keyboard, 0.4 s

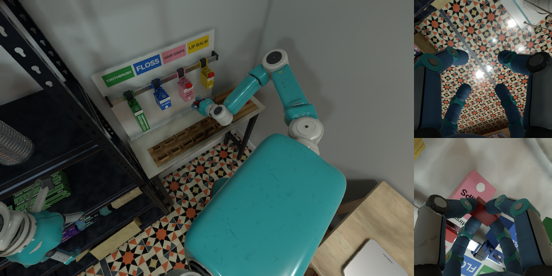R -37 737 648, -52 46 72, -81 -2 -58, 22, tips 0 -17 121, 13 0 120, 0 19 123, -11 0 119. L -289 459 26, -1 100 0, 66 0 75, 48, tips 0 31 123, 30 0 124, 0 -30 124, -30 0 124. Base. Camera 976, 1 86 52, 100 -1 0

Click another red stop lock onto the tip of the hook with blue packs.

R> a75 r39 s37 i11 j9 x15 middle 0 1 -1 ring 0 0 1
